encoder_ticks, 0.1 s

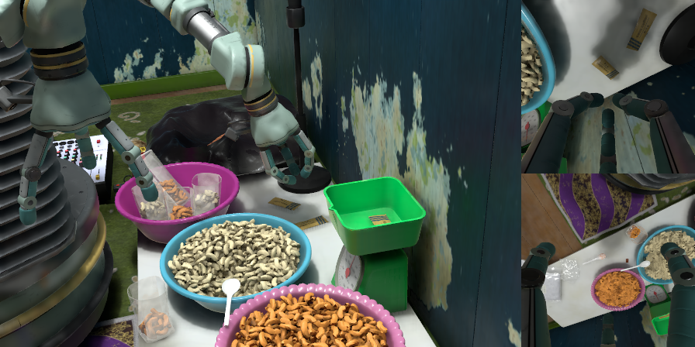R joints 51 -3 -67 80 92 -128 26, 444 84 428, 0 0 -100, 0 100 0, 142, tips 0 -82 147, 71 41 147, -71 41 147. L joints -2 47 -21 76 45 -63 -2, 352 549 226, 21 27 -94, -83 56 -2, 15, tips 0 15 147, 13 -8 147, -13 -7 147. Torso joints 19. Camera 1097 -217 777, -66 60 -46, 70 71 -8
2623,2011,1282,2960,3091,587,2343,142,0,-82,147,71,41,147,-71,41,147,2026,2582,1814,2915,2556,1329,2022,15,0,15,147,13,-8,147,-13,-7,147,19

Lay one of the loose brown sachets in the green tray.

2623,2011,1282,2960,3091,587,2343,142,0,-82,147,71,41,147,-71,41,147,2052,2586,1772,2851,2553,1412,1891,14,0,15,147,13,-8,147,-13,-8,147,19
